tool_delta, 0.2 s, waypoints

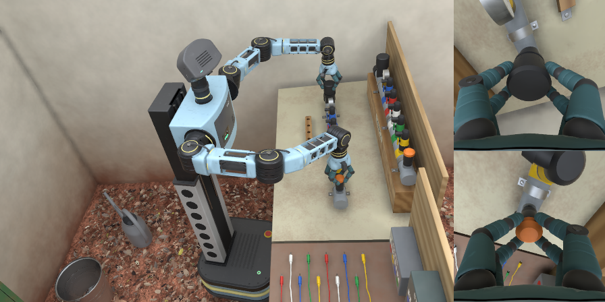R 200 1234 1092, 1 100 -1, 97 0 26, 13, tips 19 -15 130, 19 14 130, -19 14 130, -19 -15 130. L 272 1219 1698, 1 100 1, -87 1 50, 40, tips 19 27 130, 19 -28 131, -19 -28 131, -19 28 130. Base. Camera 1380, -14 67 73, 98 20 0

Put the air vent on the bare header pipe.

R500499502501500549487t499511496i502477489m502478489r502523489 L500499500501500549485t500486497i502524493m501525491r501476492 B500500500
